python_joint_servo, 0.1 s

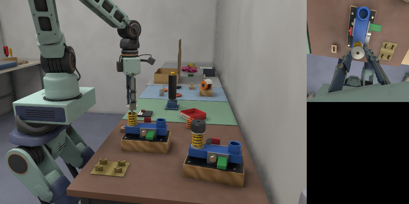R joints -100 -36 -81 141 -45 55 27, 306 22 186, 0 0 -100, 41 -91 0, 41. Torso joints 329. Base. Camera 545 -907 483, -15 94 -29, 99 16 -1
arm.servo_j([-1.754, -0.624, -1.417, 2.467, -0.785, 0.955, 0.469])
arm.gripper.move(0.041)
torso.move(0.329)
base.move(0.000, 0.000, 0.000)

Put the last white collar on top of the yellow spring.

arm.servo_j([-1.771, -0.619, -1.446, 2.474, -0.797, 0.934, 0.475])
arm.gripper.move(0.035)
